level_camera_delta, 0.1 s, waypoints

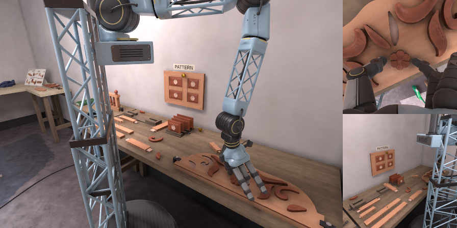R 281 553 660, 22 97 6, 35 -2 -94, 67, tips 0 -47 176, 30 125 157, 0 43 178, -30 122 160. Camera 584, -1 35 94, 100 2 0

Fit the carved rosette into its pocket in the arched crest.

R500478500500500500486t500508500i500500500m500491500r500504497
